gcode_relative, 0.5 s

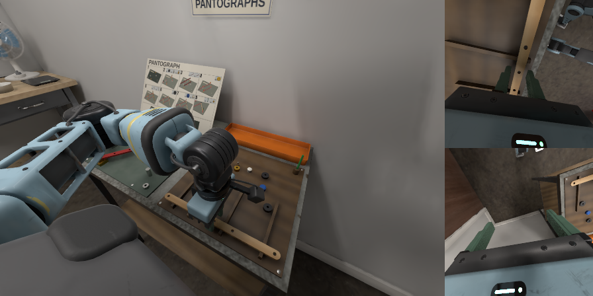R 384 -198 228, 0 0 -100, 0 100 0, 110. L 364 178 30, -1 1 -100, -100 -10 1, 32. Base. Head 34 39. Camera 210 48 415, 64 44 -63, 56 -83 0

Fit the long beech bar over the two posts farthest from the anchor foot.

T2 G91 G1 X-0.4 Y-0.7 Z-2.4 A0.0 B0.0 C0.5 S0.3
